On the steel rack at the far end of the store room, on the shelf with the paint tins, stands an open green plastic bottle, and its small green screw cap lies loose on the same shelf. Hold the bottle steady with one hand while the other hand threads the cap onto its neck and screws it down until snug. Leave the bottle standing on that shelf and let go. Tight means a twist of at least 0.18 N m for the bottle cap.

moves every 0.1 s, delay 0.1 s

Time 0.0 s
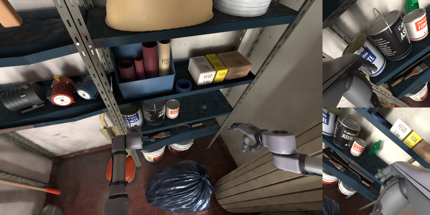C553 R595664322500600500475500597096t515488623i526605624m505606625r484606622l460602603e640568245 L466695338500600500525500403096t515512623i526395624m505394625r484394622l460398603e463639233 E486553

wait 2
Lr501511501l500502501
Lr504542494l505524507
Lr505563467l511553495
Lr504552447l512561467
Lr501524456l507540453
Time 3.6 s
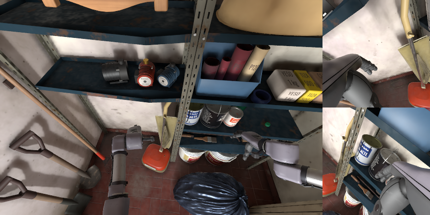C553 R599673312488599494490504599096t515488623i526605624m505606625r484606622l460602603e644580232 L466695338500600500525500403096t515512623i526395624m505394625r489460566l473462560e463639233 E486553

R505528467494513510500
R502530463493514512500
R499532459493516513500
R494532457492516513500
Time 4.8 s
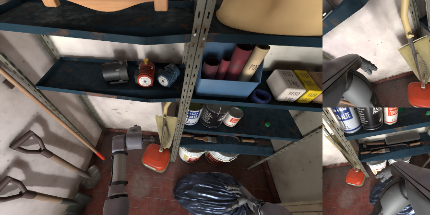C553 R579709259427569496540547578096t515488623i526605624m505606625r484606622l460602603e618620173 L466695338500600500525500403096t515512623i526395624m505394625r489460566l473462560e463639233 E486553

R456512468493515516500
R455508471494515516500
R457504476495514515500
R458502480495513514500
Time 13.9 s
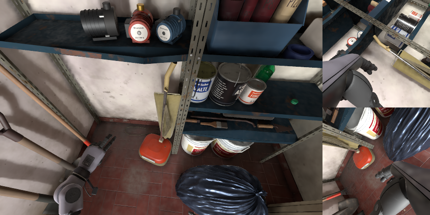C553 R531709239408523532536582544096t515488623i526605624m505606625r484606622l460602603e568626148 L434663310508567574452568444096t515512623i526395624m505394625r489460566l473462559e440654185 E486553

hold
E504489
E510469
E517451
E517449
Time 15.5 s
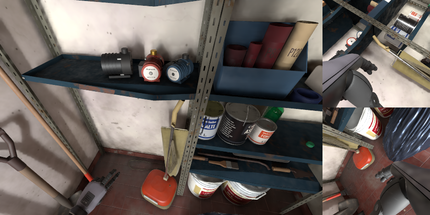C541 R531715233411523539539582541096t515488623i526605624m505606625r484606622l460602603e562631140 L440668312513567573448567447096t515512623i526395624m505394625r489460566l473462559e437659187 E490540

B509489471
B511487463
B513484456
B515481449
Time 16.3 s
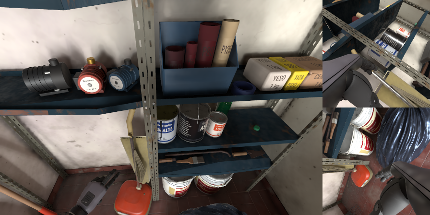C540 R531715233411523539540582542096t515488623i526605624m505606625r484606622l460602603e562631140 L440668312513567573448567447096t515512623i526395624m505394625r489460566l473462559e438660187 E490540

B521471423
B522470422
B523469418
L500500500500501500500 B524468416
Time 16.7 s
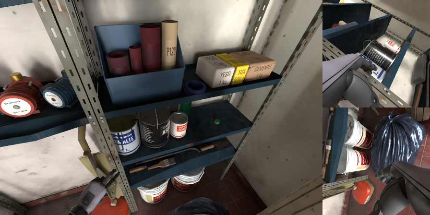C540 R531715233411523539539582542096t515488623i526605624m505606625r484606622l460602603e562631140 L440668312513567573448567447096t515512623i526395624m505394625r489460566l473462559e438660187 E490540

L501500500 B524468415
B524468415
B522469419
B523468418
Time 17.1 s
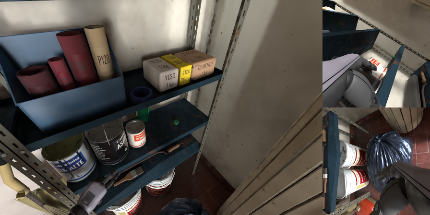C540 R531715233411523539539582542096t515488623i526605624m505606625r484606622l460602603e562632140 L440668312514567573448567448096t515512623i526395624m505394625r489460566l473462559e437659187 E490540

B520469421
B518470424
B518471428
B518474433
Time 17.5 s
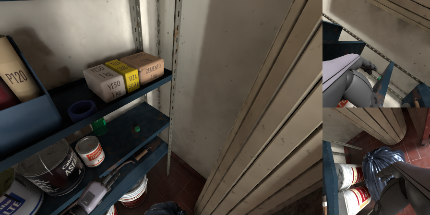C540 R531715233411524538539582542096t515488623i526605624m505606625r484606622l460602603e562631140 L440668312514567573448567448096t515512623i526395624m505394625r489460566l473462559e437659187 E490540

B518477439
L499499500500500500500 B516479444
L500500499 B514483452
B512485458
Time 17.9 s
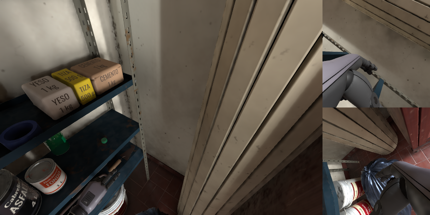C540 R531715233411523539539582542096t515488623i526605624m505606625r484606622l460602603e562632140 L440668312514567573448567448096t515512623i526395624m505394625r489460566l473462559e437660187 E490540

B510487466
B508490473
B506493480
B504496489
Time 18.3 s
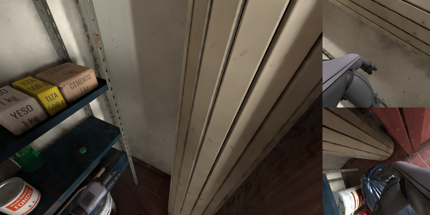C540 R532715233411523539540582542096t515488623i526605624m505606625r484606622l460602603e562632140 L440668312514567573448567448096t515512623i526395624m505394625r489460566l473462559e437660187 E490540

hold
hold
hold
hold
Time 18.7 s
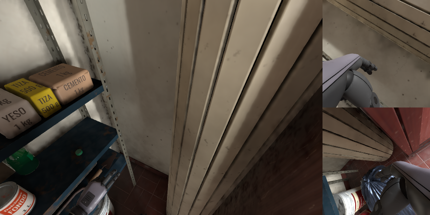C540 R531715233411523539539582541096t515488623i526605624m505606625r484606622l460602603e562631140 L440668312514567573448567448096t515512623i526395624m505394625r489460566l473462559e437659187 E490540

hold
L495498505499498499500t500498501i500502501m500503500
L488495511497496497500t500494501i499506501m500506500
L476491522494492494500t500491501i499509501m500509500
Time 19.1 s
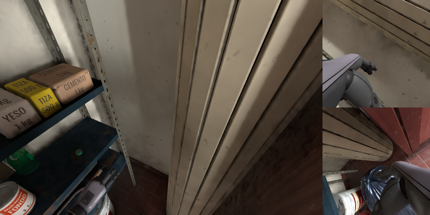C540 R531715233411524539540582541096t515488623i526605624m505606625r484606622l460602603e562631140 L438667314513568572451567445096t515510624i526397625m505396625r489460566l473462559e436659189 E490540

L466488530491488491500t500490501i499510500m500511500
L458485538489484489500t500489500i499510500m500511500
L454484542487481487500t500492500i499506500m500506500
L453486544486478485500t500490501i500504501m500504500r500500499l500500499
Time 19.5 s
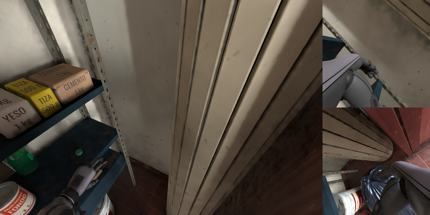C540 R531715233411523539539582542096t515488623i526605624m505606625r484606622l460602603e562631140 L421662328511577563475563427073t515497624i524410626m505409625r489460566l473462559e431656205 E490540

L451488545484474482500t500499500i500501500m500501500r500499500l500501500
L453493543481470481500t500498500i500503500m500504500l500500501
L455497540479466482500t500490500i500504500m500505500r500500499l500500499
L462501534479464484500t500501500i500499500m500501500r500501500l500499500
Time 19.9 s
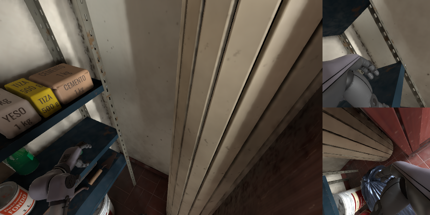C540 R531715233411523539540582542096t515488623i526605624m505606625r484606622l460602603e562631140 L401660346512589545525541412065t515492625i524413626m505413625r489459566l473463560e429645229 E490540

L469503527479463486500t500501500i500501500m500501500
L476504519479462490500r500500501l500500501
L481502512480461494500
L488501504482463497500
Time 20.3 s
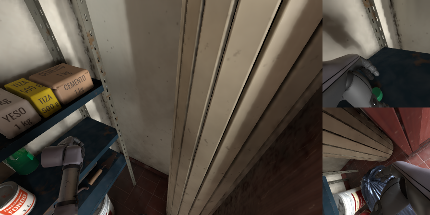C540 R531715233411523539540582542096t515488623i526605624m505606625r484606622l460602603e562631140 L389661354510597523573508433065t515493625i524413626m505413625r489460566l473462560e432627251 E490540

L493499499485467500500
L497499497490476501500
L499499497495486502500
L500501497497493501500
